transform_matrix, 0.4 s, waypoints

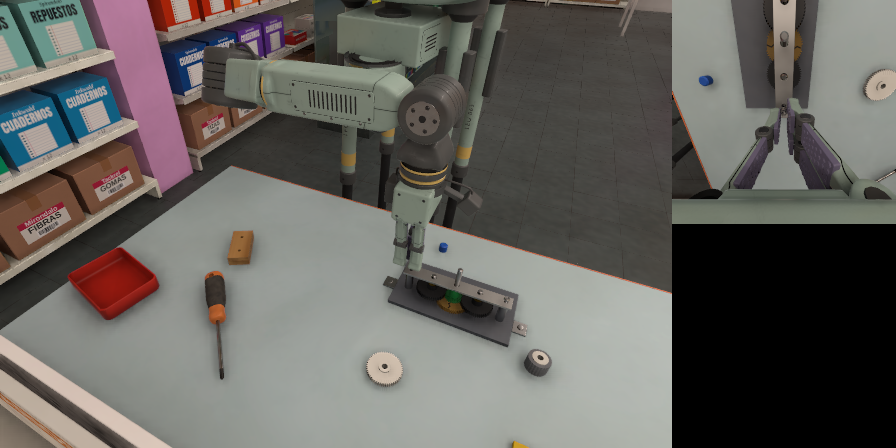R 552 271 81, 0 0 -100, 99 14 0, 7. Base. Camera 1002 440 520, -64 -45 -63, -57 82 0
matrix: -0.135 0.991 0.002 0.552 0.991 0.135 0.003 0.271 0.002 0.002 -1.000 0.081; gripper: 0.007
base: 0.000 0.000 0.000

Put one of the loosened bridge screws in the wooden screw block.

matrix: -0.134 0.991 0.001 0.566 0.991 0.134 0.003 0.215 0.003 0.001 -1.000 0.106; gripper: 0.005
